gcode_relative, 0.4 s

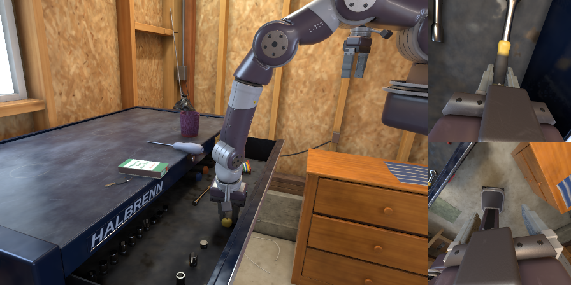R 435 -80 1242, 0 0 -100, 26 -96 0, 94. L 348 436 837, 21 -19 -96, -66 -75 0, 29. Camera -253 790 1285, 86 -42 -31, -43 -90 4

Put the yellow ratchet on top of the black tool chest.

T1 G91 G1 X0.3 Y0.2 Z-0.1
T2 G91 G1 X2.5 Y3.2 Z36.4 A0.0 B0.0 C0.0 S0.0
